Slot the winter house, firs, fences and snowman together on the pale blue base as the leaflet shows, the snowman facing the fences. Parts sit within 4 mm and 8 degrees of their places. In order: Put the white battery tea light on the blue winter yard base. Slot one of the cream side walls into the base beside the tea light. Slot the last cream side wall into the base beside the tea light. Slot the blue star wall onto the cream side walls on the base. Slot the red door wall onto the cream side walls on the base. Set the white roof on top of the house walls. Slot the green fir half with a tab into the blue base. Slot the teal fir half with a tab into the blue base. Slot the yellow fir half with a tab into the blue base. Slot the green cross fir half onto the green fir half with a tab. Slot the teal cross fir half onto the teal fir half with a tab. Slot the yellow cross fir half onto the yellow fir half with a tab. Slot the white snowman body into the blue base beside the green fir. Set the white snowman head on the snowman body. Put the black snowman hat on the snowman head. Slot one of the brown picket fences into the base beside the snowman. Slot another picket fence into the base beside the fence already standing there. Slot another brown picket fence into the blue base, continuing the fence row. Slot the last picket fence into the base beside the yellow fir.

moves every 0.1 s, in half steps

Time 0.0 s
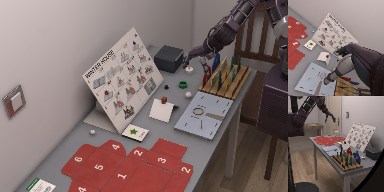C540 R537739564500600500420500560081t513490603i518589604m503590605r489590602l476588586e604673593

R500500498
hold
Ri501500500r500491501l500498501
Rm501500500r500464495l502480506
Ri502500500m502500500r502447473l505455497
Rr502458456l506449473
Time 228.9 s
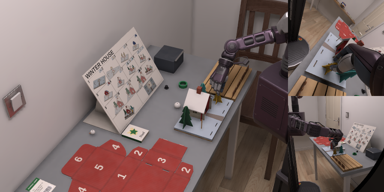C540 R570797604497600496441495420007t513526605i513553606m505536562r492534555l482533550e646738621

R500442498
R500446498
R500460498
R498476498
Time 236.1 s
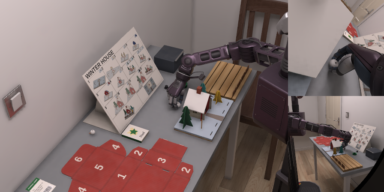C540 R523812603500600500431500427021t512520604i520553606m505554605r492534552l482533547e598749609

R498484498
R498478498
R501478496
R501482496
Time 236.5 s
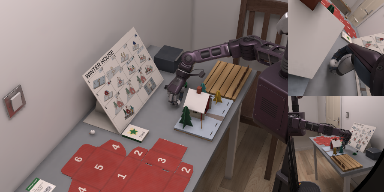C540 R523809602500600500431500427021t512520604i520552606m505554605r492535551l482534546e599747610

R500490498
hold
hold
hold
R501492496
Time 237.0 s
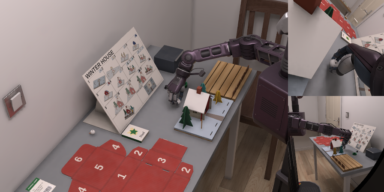C540 R523808603500600500431500427021t512520604i520552606m505554605r492535551l482534546e599747610

R500482498
R500464498e505472507
R500448498500502500500e504462511
R500428498e510452512
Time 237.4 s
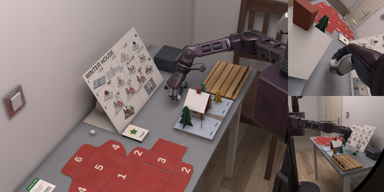C540 R523800603500600500431500428021t512520604i520552606m505554605r492535551l482534546e600742611

R501414494500502500500e510446512
R505404485500504500500
R512404474498508498500
R524416455498512498500
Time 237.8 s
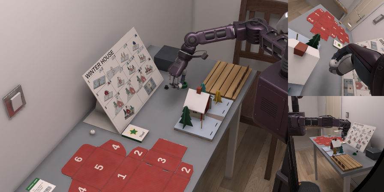C540 R525781599500600500428500431021t512520604i520552606m505554605r492535551l482534546e604730614

R532430438498512500500
R541452422498512500500e539436508
R547472412498514498500e536438504
R552490405498514498500e529442499
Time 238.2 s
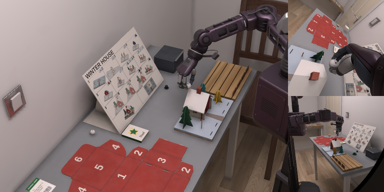C540 R533773584501600499422500438021t512520604i520552606m505554605r492535551l482534546e612717616

R552506405498512500500e515448492
R547526410498512500500t502505499m500498500
R542544420496514497500
R530562438496512497500
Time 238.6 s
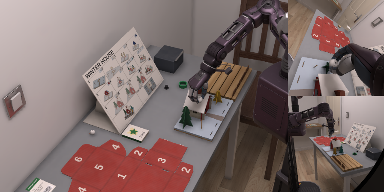C540 R542779567501600498416499445021t513520604i520552606m505554605r492535551l482534546e612707613

R521574457498508498500
R512572474498504500500
R506564487
R501546494500502500500
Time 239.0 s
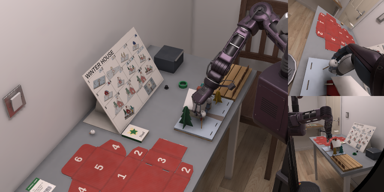C540 R545793562501600497415499447021t514520604i520552606m505554606r492535551l482534546e607713613

R500530498
R498512498
Rt499505499
hold
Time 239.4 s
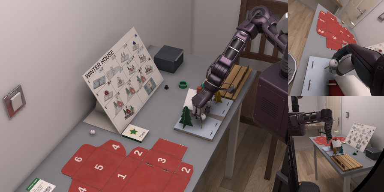C540 R545795562501600497415499448021t513520604i520552606m505554606r492535551l482534546e606717614

hold
hold
hold
hold
R500502498504500503500
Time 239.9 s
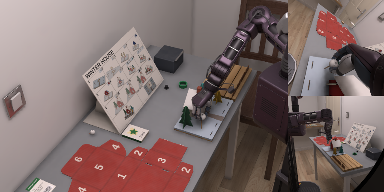C540 R545795562501600497415499448021t512520604i520552606m505554606r492535551l482534546e606717614

R500504498505500507500
R500504498
R498504498
R498504498
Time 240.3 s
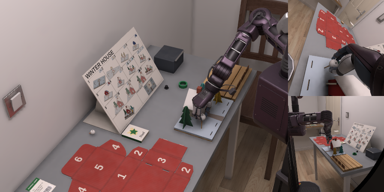C540 R545796562498600499415498448021t512520604i520552606m505554606r492535551l482534546e608720615

R498506498t502505499
R500506498
R500506498
R500504498
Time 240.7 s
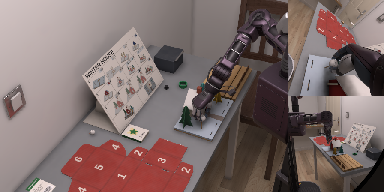C540 R545797562498600499415498448021t513520604i520552606m505554606r492535551l482534546e608721615

hold
hold
hold
R498504498
R498510498t500505499
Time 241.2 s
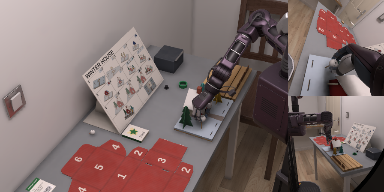C540 R545798562498600499415498448021t513520604i520552606m505554606r492535551l482534546e608722615

R500518498
R500524498
R500532498
R498534498
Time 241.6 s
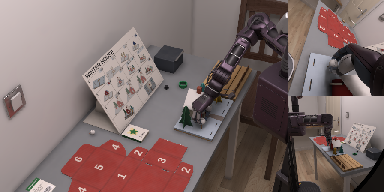C540 R545803562498600499415498448021t513520604i520552606m505554606r492535551l482534546e607727615

R498532498
R498526498
R500518498
R500510498
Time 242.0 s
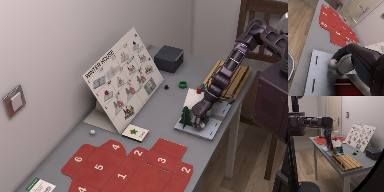C540 R545808562498600499415498448021t513520604i520552606m505554606r492535551l482534546e607732615

hold
hold
R498500498
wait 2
R500500498t500503500i499498500
Rt501500500i500500501m500499500
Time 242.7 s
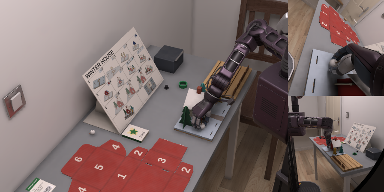C540 R545809562498600499415498448021t513520604i520553606m505554606r492535551l482534546e607733615

Rt500498500i500502500m500502500
Rt500496500i500504499m500505500
Rt500490500i500514499m500513500r500500501l500500501
Rt500493500i500512500m500510500r500499502l500499502
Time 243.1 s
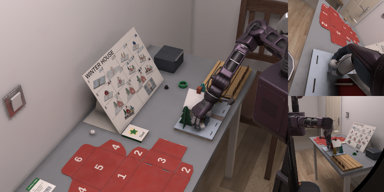C540 R545809562498600499415498448032t513515605i520558606m505560606r492535551l482534546e607733615

Rt500498500i500508500r500499503
Rl501499502
Rr500500502
Rl500500501
R498496498r500500501l500500501
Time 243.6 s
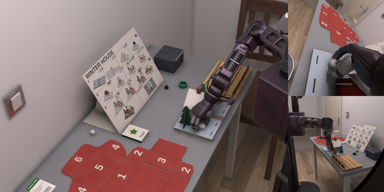C540 R545809562498600499415498448041t513513605i520566606m505566606r492534555l482533549e607733615

R500490498e496486499
R500476498
R500462498
R498446498
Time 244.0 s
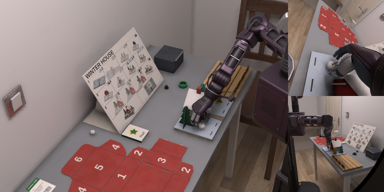C540 R545803562498600499415498448041t513513605i520566606m505566606r492534555l482533550e607728615

R498434498
R498438498
R501454496
R500472498
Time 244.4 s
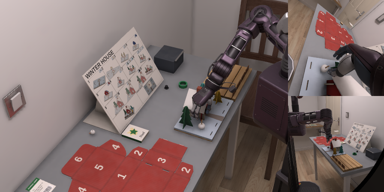C540 R545792562498600499415498448041t513513605i520566606m505566606r492534555l482533550e608717614

hold
hold
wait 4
R498502498
hold
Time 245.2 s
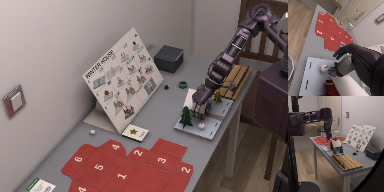C540 R545792562498600499415498448041t513513605i520566606m505566606r492534555l482533550e608715614

hold
hold
B500502503
B501508511
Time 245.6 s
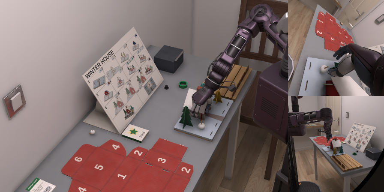C540 R544792562498600499415498447041t513513605i520566606m505566606r492534555l482533550e607715614

B502516522
B503525535
B503532546
B503539555
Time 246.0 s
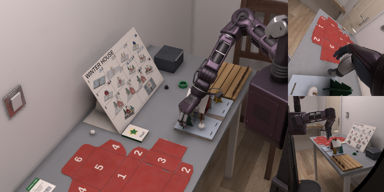C540 R528792547498600499422498438041t513513605i520566606m505566606r492534555l482533550e588715608

B503545563
B504550569
B504554575
B504555577
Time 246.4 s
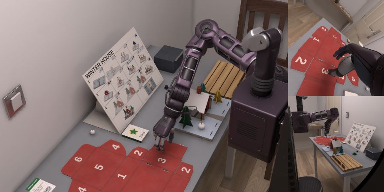C540 R503792516499600498436498423041t513513605i520566606m505566606r492534555l482533550e551715589

B503556579
B503555577
B503552574
B503549569
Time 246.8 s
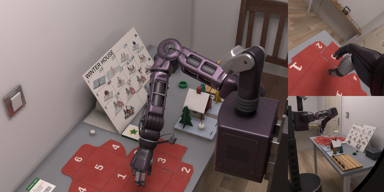C540 R484792477499600498456498410041t513513605i520566606m505566606r492534555l482533550e514715558

B503544562
B504539555
B503531545
B502524534
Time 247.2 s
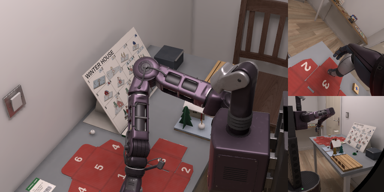C540 R477792448499600498470498405041t513513605i520566606m505566606r492534555l482533550e492715532

B502516522
R504498503 B501507509
hold
hold
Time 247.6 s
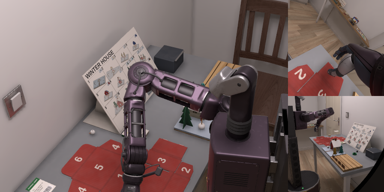C540 R476792443499600498473498404041t513513605i520566606m505566606r492534555l482533550e488715524

hold
hold
hold
hold
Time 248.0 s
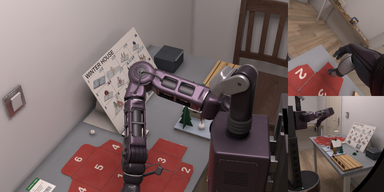C540 R476792444499600498473498404041t513513605i520566606m505566606r492534555l482533550e488715525

hold
R499500508t500501500i499498500m500499500
R493502519500504500500t500505499i499497499m500497499r500500499l500500499
R486504536500510500500t499504500i500496500m500496500r500500501l500500501
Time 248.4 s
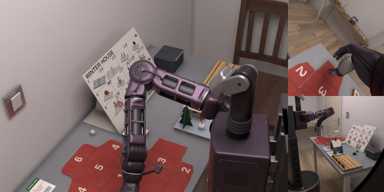C540 R475792446499600498471498404036t513516604i520564605m505564605r492534555l482533549e489715526

R479506551500518500500t500504500i500498500m500498500r499500500l500501500
R478506561500526500500t500499500i501500500r500500501l500500501
R478506561500534500500t500504499i500498499m500497499r500500499l500500499
R478506557500538500500t499500500i500499500m500499500r500500501l501500500
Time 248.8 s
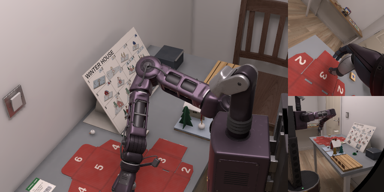C540 R471793459499600498453498412031t513518604i520562605m505561605r492534555l482533550e494719537

R477506553500540500500
R478506549502540502500
R480504549502540502500t500499500
R480504549500542500500
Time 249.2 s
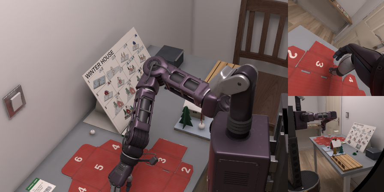C540 R466794470498600498430497429032t512517604i520562605m505562605r492534556l483533550e501725546

R480504549500540500500r500500499
R480506549500540500500e523512522
R477506551500540502500
R477506551500540500500
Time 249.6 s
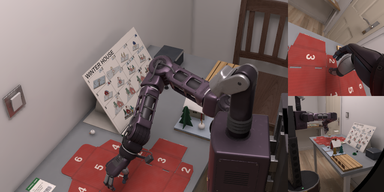C540 R462796480497600498413497452032t512517604i520562605m505562605r492534555l483533550e506729551

R480504549502540500500
R480504549502540500500
R478504549500540502500
R477504551500540502500
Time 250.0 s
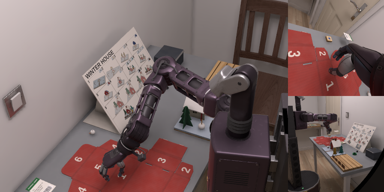C540 R457797491497600499403497478032t512517604i520562605m505562605r492534555l483533550e509732554

R477506551502542500500
R478506549502542500500
R478504549500540500500e504500503
R477504551500540500500
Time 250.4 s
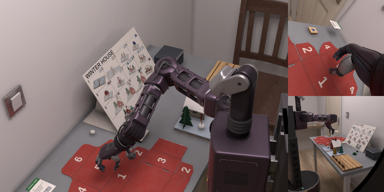C540 R452798502497600500400497507032t512517604i520562605m505562605r492534555l483533550e511733555

R477504551502540500500
R478504549502540502500
R478504549502540502500
R478506549500540500500
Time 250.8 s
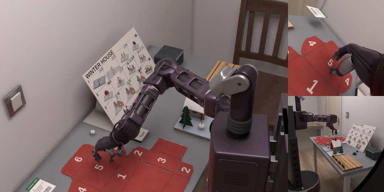C540 R448799512496600501406496534032t512517604i520562605m505562605r492534555l483533550e511734555

R478506549500540500500
R477504551502540500500e489494492
R479504551502540500500e482480487
R478504549502540500500e478472484
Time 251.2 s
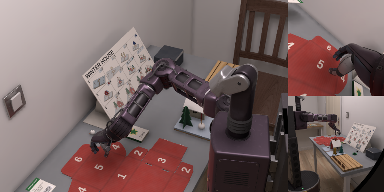C540 R443800523497600502420496559032t512517604i520562605m505562605r492534555l483533550e509733554

R479504551502542500500e478480484
R479504551502540502500
R479506551502540502500
R480506549500540500500
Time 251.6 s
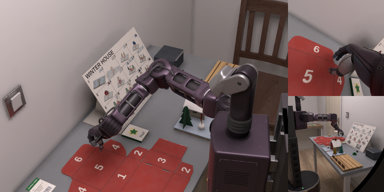C540 R439802534497600504440495580032t512517604i520562605m505562605r492534555l483533550e506732551

R482506550500540500500
R480504549502540500500
R481506552502540500500
R481506554502540500500e465476466
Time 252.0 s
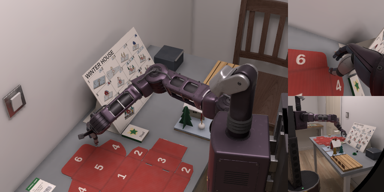C540 R435803545499600504465496593032t512517604i520562605m505562605r492534555l483533550e502735547

R483506556502540500500
R481504564502538502500
R487512567500534500500
R489512565502524500500
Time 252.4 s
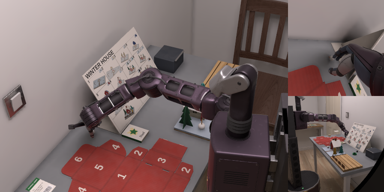C540 R431805558500600504489496599032t512517604i520562605m505562605r492534555l483533550e497734541

R495512556502514500500
R499508540
R502504525
hold
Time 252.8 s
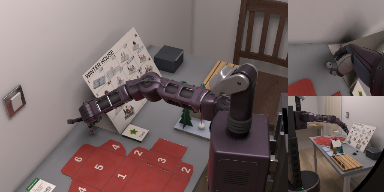C540 R431807566500600505493495600032t512517604i520562605m505562605r492534555l483533550e496738540

hold
hold
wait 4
R500496498
hold
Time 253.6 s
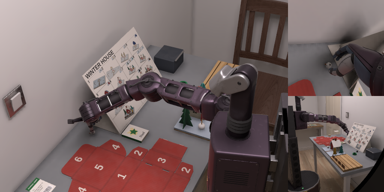C540 R430807566500600505493495600032t512517604i520562605m505562605r492534555l483533550e496738540

hold
R502498498
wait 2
R502506498
R503514496
R501524496
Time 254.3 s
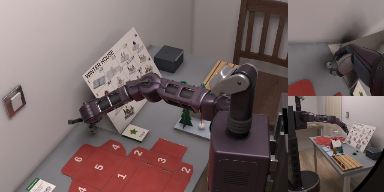C540 R431808566500600505493495600032t512517604i520562605m505562605r492534555l483533550e496739540

R500528498
R500524498
R502514498
R502506498
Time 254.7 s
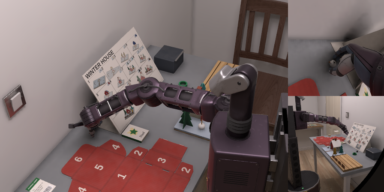C540 R430813566500600505493495600032t512517604i520562605m505562605r492534555l483533550e495743538

hold
hold
Rt500504500i500495500m500495500
hold
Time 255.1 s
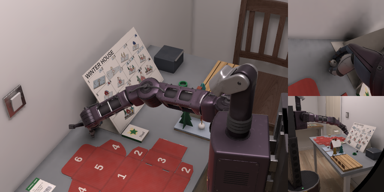C540 R431814566500600505493495600028t512519604i520559605m505559605r492534555l483533550e495743538

Rt500504500i500495500m500495500
Rt500503500i500495500m500495500
Rt500503500i500495500m500495500
Rt500503500i500494500m500494500
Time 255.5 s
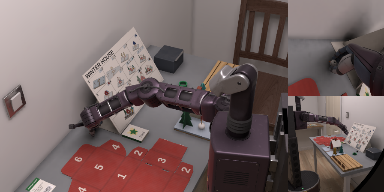C540 R431814566500600505493495600018t512522604i520553606m505553606r492534555l483533550e495743538

Rt500504500i500494500m500494500
Ri500494500m500494500
Rt500501500i500498499m500499499
Rt501505499i499498499m500499499r500500499l500500499
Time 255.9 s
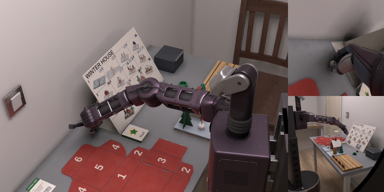C540 R431814566500600505493495600015t512522605i521549606m505549606r492534555l483533550e495743538

Rr500500498l500500498
Rt501507498i499497499m500497499r500500497
Rt501506499i499496499l500500498
R500494498
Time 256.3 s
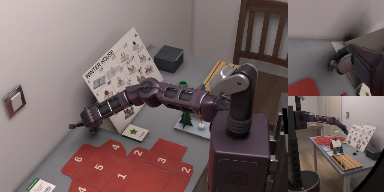C540 R431814566500600505493495600014t512524604i520550606m505549605r492534553l482533547e495743538

R500490498
R502482498r500501499l500501499
R502478498
R502476498
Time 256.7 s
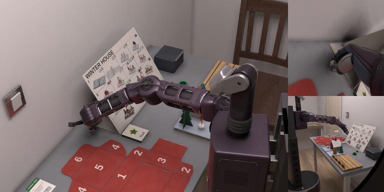C540 R431810566500600505493495600014t512523605i520550606m505549605r492534552l482534546e495741539

R500480498e498482502
hold
hold
R503498496
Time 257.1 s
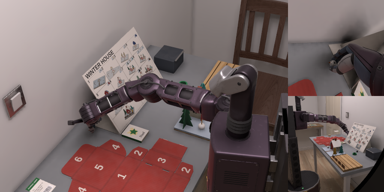C540 R430809566500600505493495600014t512523605i520550606m505549605r492534552l482534546e495739539

hold
R502498498
R501496496
R500496488
R500492476500498500500
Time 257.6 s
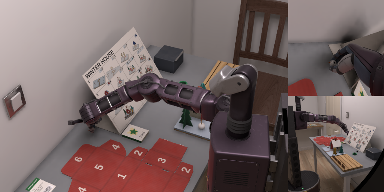C540 R430808565500600505493495600014t512523605i520550606m505549605r492534552l482534546e495738539

R502488464500492500500
R505484458500484502500
R509484457500476502500
R513486460500470500500
